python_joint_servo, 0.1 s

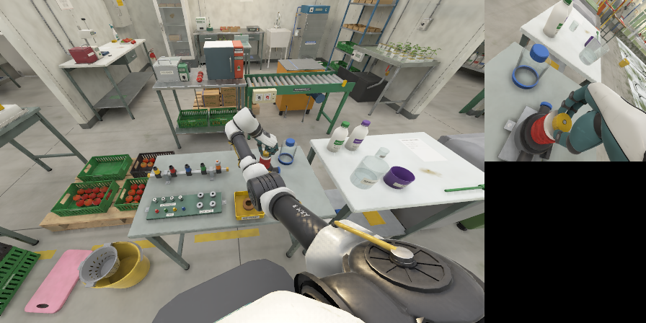R joints 51 2 49 -36 -109 100, 561 -359 147, 1 0 -100, -36 -93 0, 24, tips 15 27 124, 23 65 125, 6 66 126, -10 41 56, -22 42 51. Torso joints 462. Base. Head -22 46. Camera 69 -34 685, 64 -26 -72, -38 -93 0
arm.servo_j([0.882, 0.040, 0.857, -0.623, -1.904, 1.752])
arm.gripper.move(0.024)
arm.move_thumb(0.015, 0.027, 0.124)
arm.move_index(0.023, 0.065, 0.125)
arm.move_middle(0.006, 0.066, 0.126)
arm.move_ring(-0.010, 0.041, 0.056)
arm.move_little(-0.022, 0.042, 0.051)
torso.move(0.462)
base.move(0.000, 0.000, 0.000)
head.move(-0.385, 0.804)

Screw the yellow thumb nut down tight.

arm.servo_j([1.004, 0.046, 0.629, -0.554, -1.958, 2.026])
arm.gripper.move(0.009)
arm.move_thumb(0.017, 0.053, 0.115)
arm.move_index(0.022, 0.052, 0.121)
arm.move_middle(0.006, 0.050, 0.120)
arm.move_ring(-0.010, 0.043, 0.056)
arm.move_little(-0.021, 0.042, 0.051)
